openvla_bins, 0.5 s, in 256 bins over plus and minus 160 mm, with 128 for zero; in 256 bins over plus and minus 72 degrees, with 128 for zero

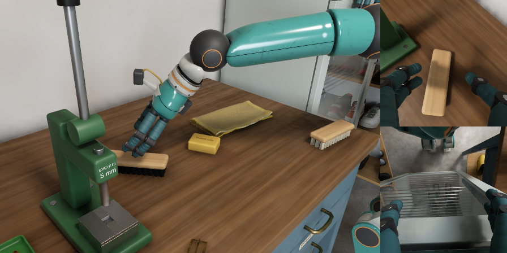R 566 -372 1020, -3 89 46, -71 31 -63, 126, tips 0 -75 146, 12 74 147, -12 74 147. L -111 19 664, -62 64 44, 2 -56 83, 69, tips 0 44 146, 12 -42 147, -12 -42 147. Camera 1293, 3 -88 -46

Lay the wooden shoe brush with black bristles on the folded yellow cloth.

128 128 128 128 128 128 255 128 128 128 128 128 128 128 128 128 121 131 123 120 133 136 140 128 128 128 128 128 128 128 128 128
